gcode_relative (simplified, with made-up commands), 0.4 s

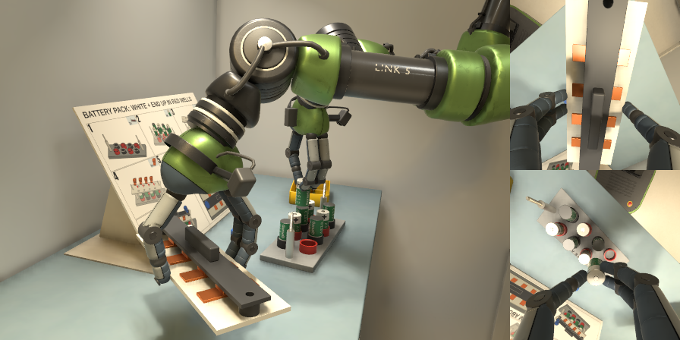R 525 -66 140, -1 -1 -100, -42 91 -1, 17, tips 0 -18 145, 12 15 146, -12 17 147. L 684 237 123, 0 0 -100, 86 51 0, 74, tips 0 46 145, 12 -45 146, -12 -45 147. Base. Camera 642 675 348, -3 -97 -25, -100 2 4

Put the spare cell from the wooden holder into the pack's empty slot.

T1 G91 G1 X-5.1 Y15.6 Z-18.4 A-0.2 B-0.4 C-0.2 S2.6
T2 G91 G1 X0.0 Y0.4 Z-0.1 A0.0 B0.0 C0.0 S59.1
